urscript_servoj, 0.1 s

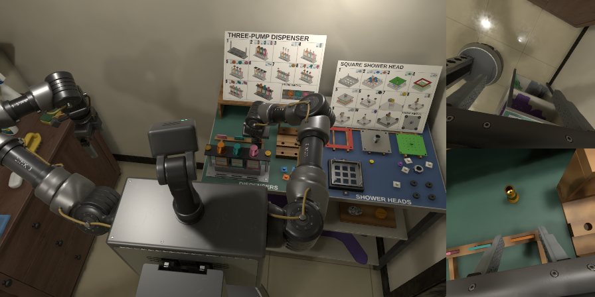R joints 93 13 -123 87 -51 -24 -14, 647 -138 906, 49 -2 -87, -5 -100 0, 58. L joints 149 60 -132 127 -84 28 -113, 380 420 1166, 0 0 -100, 99 16 0, 110. Torso joints 798. Base. Camera -260 -150 2057, 58 11 -81, 11 -99 -6
servoj([1.6219, 0.2252, -2.1499, 1.5170, -0.8844, -0.4179, -0.2436]) # right
rq_move(121) # right
servoj([2.6028, 1.0489, -2.3089, 2.2250, -1.4609, 0.4811, -1.9654]) # left
rq_move(0) # left
set_torso([0.798])
set_base([0.000, 0.000, 0.0000])

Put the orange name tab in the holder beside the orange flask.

servoj([1.5938, 0.2182, -2.1576, 1.4942, -0.8631, -0.4302, -0.2586]) # right
servoj([2.6028, 1.0493, -2.3092, 2.2244, -1.4611, 0.4808, -1.9663]) # left
set_base([0.000, 0.000, 0.0002])
